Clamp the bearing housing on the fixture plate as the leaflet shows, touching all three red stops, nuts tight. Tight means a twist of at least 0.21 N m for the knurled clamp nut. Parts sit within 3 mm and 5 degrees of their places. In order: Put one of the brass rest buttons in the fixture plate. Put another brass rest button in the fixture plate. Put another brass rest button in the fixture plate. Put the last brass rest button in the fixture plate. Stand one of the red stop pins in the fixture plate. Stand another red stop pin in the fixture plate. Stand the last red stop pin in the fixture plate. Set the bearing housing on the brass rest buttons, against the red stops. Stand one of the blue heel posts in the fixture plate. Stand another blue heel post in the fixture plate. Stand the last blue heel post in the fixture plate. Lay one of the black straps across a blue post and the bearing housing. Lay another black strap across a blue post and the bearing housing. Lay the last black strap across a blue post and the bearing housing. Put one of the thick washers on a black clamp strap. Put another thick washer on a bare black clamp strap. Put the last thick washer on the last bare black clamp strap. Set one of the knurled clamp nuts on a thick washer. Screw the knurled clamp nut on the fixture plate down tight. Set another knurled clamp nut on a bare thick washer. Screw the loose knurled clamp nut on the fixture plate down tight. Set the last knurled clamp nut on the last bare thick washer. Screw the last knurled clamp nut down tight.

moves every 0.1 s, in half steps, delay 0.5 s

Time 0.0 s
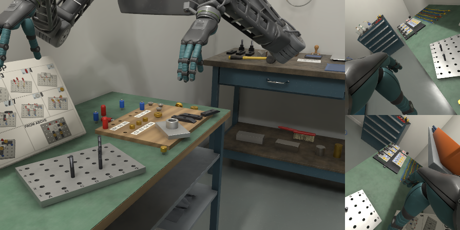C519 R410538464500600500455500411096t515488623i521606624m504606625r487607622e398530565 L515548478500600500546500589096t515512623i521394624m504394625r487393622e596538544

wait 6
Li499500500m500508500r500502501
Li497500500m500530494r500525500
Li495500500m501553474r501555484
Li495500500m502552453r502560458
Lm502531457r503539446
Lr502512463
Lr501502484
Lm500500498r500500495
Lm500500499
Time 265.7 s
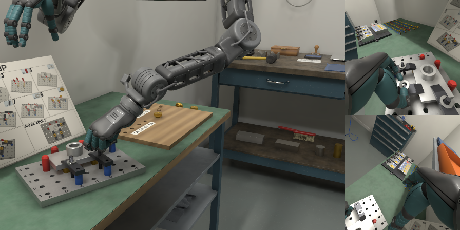C519 R423526462500600500463500407096t515488623i521606624m504606625r487607622e403518561 L452598466471590532567495574011t518475607i518442608m506455565r489458558e553531521

L502504501498500507500
L503510503499498504500
L501510502
L498510501
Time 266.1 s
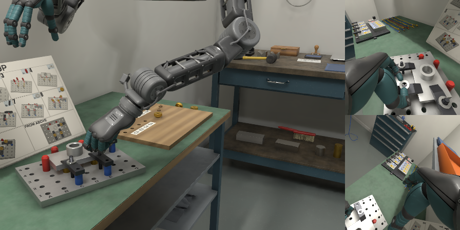C519 R424526462500600500463500407096t515488623i521606624m504606625r487607622e403518561 L452598467471590534568494574011t518475607i518442608m506455565r489458558e553531521

L500510500
L502512499
L502512499
L500510500
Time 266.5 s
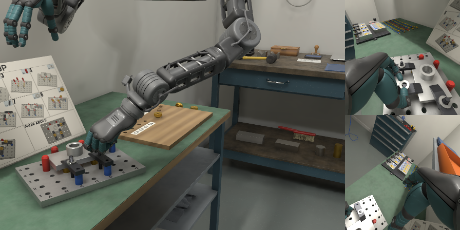C519 R424526462500600500463500407096t515488623i521606624m504606625r487607622e403518561 L452599467468589533567497574011t518475607i518442608m506455565r489458558e553532522

L500510500
L500512500
L500512500
hold
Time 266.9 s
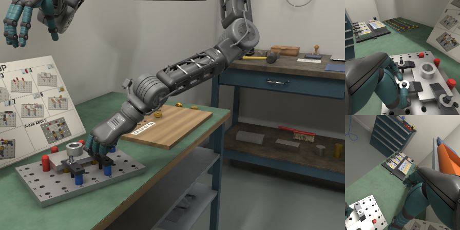C519 R424526462500600500463500407096t515488623i521606624m504606625r487607622e403518561 L452601467468589533567497574011t518475607i518442608m506455565r489458558e552532522

L501498502
hold
hold
hold
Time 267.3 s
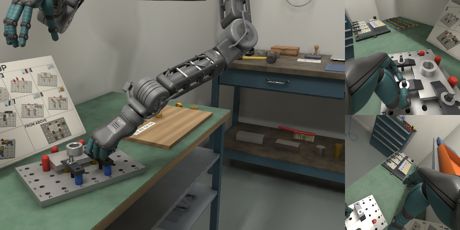C519 R424526462500600500463500407096t515488623i521606624m504606625r487607622e403518561 L452603467468589533567497574011t518475607i518442608m506455565r489458558e551533523

hold
hold
Lt499499499i500502499
L500496500t500499500i500501500
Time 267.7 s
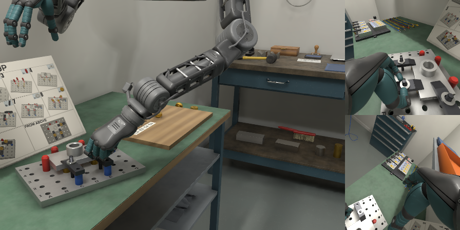C519 R424526462500600500463500407096t515488623i521606624m504606625r487607622e403518561 L452603467468589533567497574011t517475607i518442608m506455565r489458558e551533523

Lt500502500i500498500
L500496500t500505501i500496500
Lt500508500i499489500m500500501r500500501
L500498500t500503500i499489500m500501505r500501504
L500492500t500498499i499492500m500500506r500501505
L500480500m500500506r500501505
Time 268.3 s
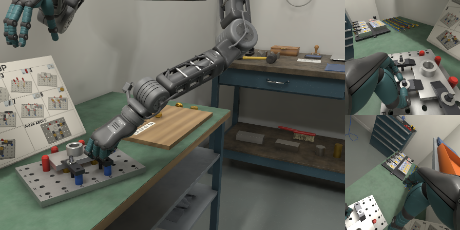C519 R424526462500600500463500407096t515488623i521606624m504606625r487607622e403518561 L452603467468589533567497574011t517474607i518442608m506455565r489458558e551533523

L499466498m500500505r501501504
L499456498r501501503
L500460500
L500470500r500500501
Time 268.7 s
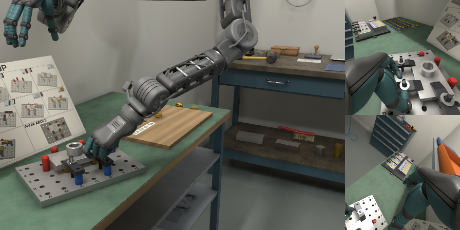C519 R424526462500600500463500407096t515488623i521606624m504606625r487607622e403518561 L452602467468589533567497574022t517480607i517431608m506456568r489458560e552532522

L500484500
hold
hold
hold
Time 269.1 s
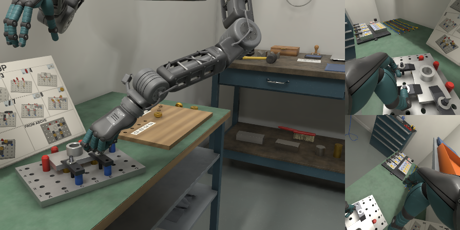C519 R424526462500600500463500407096t515488623i521606624m504606625r487607622e403518561 L452596467468589533567497574019t517477606i517429608m506456573r490460565e554532522

Lt500501501i499498502m500500501
Lt501505508i500492510m499500512
Lt502518516i501479516m499486535
Lt499528516i503471514m499463547
